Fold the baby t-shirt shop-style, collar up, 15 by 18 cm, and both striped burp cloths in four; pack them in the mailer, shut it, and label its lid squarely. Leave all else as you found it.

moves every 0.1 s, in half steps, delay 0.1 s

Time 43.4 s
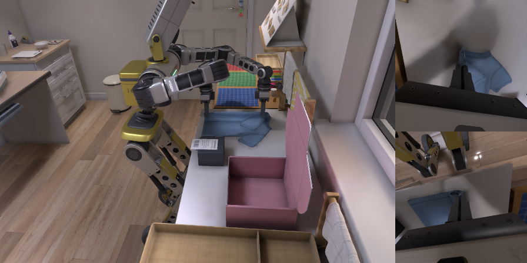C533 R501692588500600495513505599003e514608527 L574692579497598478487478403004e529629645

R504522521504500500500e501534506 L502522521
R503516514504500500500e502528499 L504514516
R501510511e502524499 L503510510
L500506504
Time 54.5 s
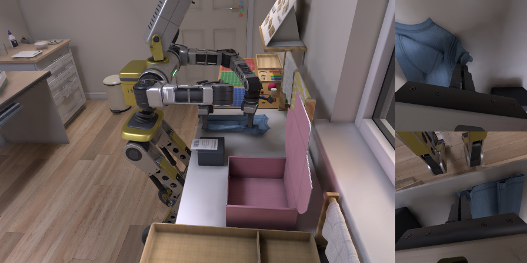C533 R498694561500600500513500599003e517617495 L553685545500600500467500406005e535625616

R501496506494500501500 L505490529493486504500
R501496506494500501500 L504490530490486503500
R502496508494500501500 L504492530490486503500
R500496509492500502500 L505494531490486503500
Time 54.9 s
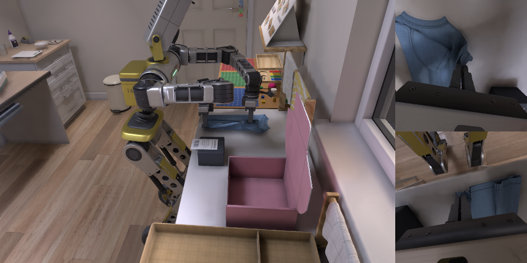C533 R499693562499600496513504599003e517616498 L554682551498600495476494403005e535624623

R501498506492500502500 L505496531490486503500
R501500506494500501500 L505498531491486504500
R502500508494500501500 L504500530489486505500
R502500508492500502500 L502502530489486505500
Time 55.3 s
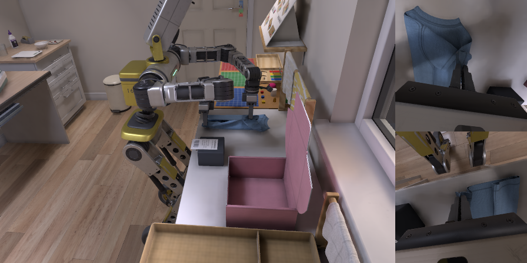C533 R499692564498600491513510599003e517616502 L555681558497599487487487402005e533625633

R500500509492500502500 L505506531491486504500
R501502506493500499500 L505506531491486504500
R501502506493500499500 L504506530489486505500
R501502506492500502500 L504508530489486505500
